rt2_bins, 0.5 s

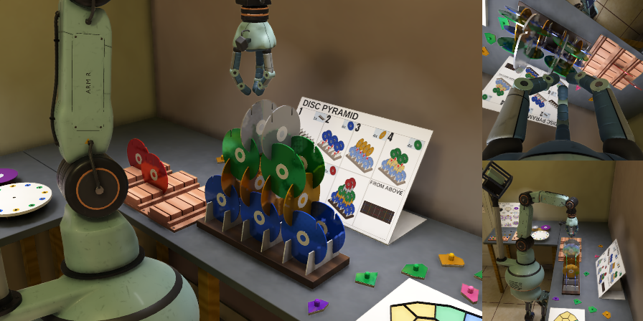R 1 -391 380, -1 -1 -100, 98 19 -1, 13, tips 0 -14 146, 13 8 147, -13 8 146. Base. Camera -989 232 687, 79 -47 -38, -51 -86 1

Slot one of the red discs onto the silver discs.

0 198 152 108 127 128 61 221 128 127 129 127 128 128 128 128 128 128 128 128
